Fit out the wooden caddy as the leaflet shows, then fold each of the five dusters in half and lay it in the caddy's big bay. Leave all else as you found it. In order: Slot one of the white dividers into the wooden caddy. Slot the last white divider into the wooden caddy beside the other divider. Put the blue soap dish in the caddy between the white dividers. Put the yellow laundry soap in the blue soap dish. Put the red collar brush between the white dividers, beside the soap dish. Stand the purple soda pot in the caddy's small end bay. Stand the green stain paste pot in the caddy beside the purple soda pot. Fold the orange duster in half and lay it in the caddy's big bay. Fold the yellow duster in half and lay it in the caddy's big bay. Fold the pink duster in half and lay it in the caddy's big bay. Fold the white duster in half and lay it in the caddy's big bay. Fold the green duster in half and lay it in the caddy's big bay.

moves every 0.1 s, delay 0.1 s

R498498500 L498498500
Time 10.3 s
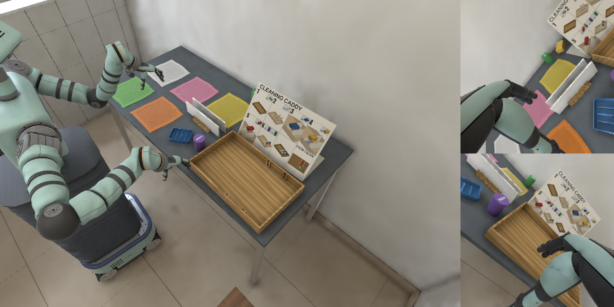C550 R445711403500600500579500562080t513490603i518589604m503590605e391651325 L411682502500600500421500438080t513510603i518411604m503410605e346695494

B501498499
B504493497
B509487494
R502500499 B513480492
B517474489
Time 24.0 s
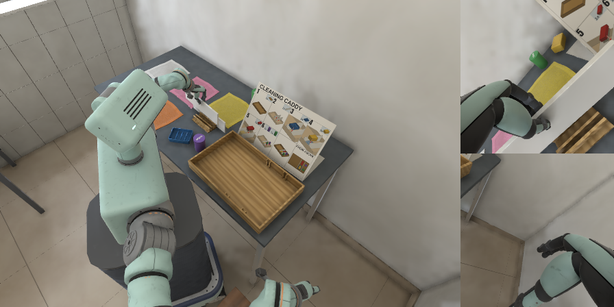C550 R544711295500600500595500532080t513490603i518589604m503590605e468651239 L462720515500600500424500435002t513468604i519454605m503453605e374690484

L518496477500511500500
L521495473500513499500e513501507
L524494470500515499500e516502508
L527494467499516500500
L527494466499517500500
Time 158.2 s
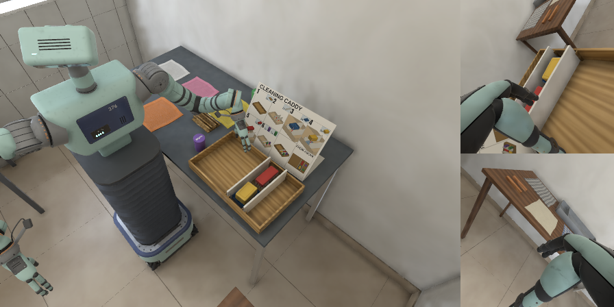C550 R355711308500600500569500427080t513490603i518589604m503590605e273650354 L506724452503600502461500592079t512507604i518415606m503414605e454721513

L468501518499516502500e481497523
L467502517499516503500e480497522
L467503517500516502500e479496520
L467504516500516502500e478496519
L466504516500516502500e478496518
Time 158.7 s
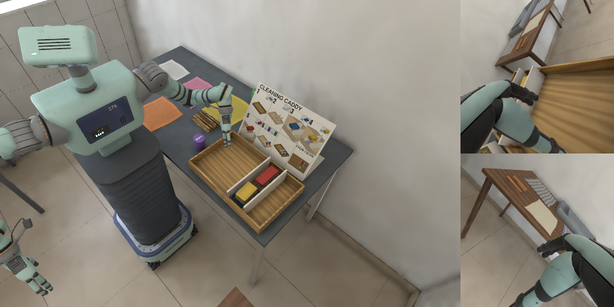C550 R355711309500600500569500427080t513490603i518589604m503590605e273650354 L488726462501600500491500600079t512507604i518415606m503414605e442719525

L466505516500516501500e477496517
L466505515500517501500e476495515
L466505514500517501500e476494514
L467505514500516501500e475494513
L470506513500514501500e477494511
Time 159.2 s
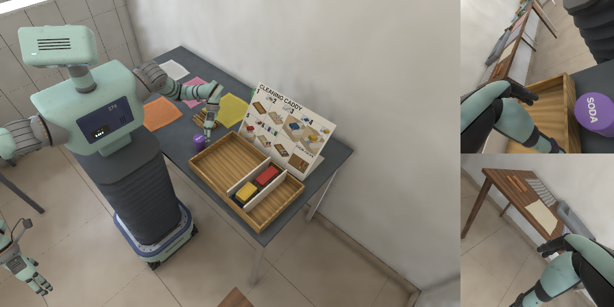C550 R355711309500600500569500427080t513490603i518589604m503590605e273650354 L469729470501600500522500598079t512507604i518415606m503414605e427717533

L475506511500512501500e480495509
L481509509500509501500e482498503
L487512506500507501500e484501498
L492514503e486504494
L496515502501502500500e488507492
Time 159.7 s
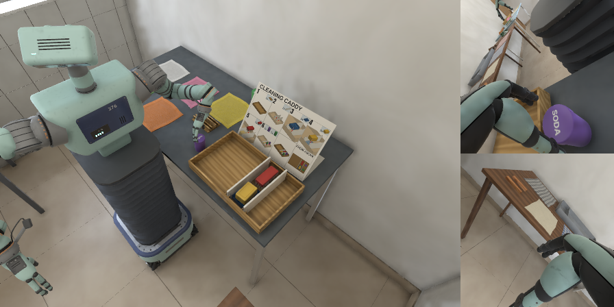C550 R355711309500600500569500427080t513490603i518589604m503590605e273650354 L460735474500600499537500593079t512507604i518415606m503414605e417717534

L499516501
L500516500
L501513500
L501510501
L500505500
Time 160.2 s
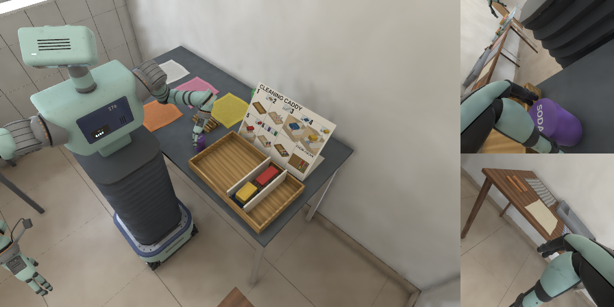C550 R355711309500600500569500427080t513490603i518589604m503590605e273650354 L459743474500600500538500593079t512507604i518415606m503414605e412721529

hold
L500499501
hold
Lt500497500i500500499m500503500
Lt500492500i500506500m500508500
Lt500488500i500509500m500512500
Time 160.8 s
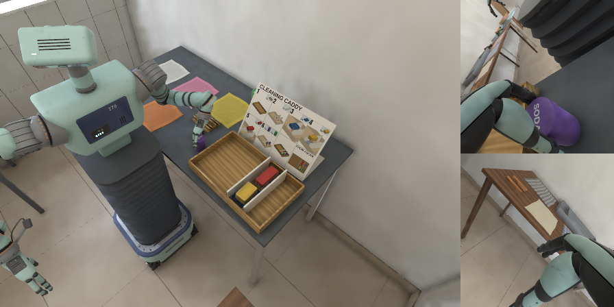C550 R355711309500600500569500427080t513490603i518589604m503590605e273650354 L459744474500600500538499593073t513504605i518418606m503417605e411721529

Lt500489500i500506499m500512500
Lt500489500m500511500
Lt500495500i500505499m500505500
Lt500499500i500498500m500501500
Lt500488499i500505500m500504499
Lt501476497i500511500m500508499
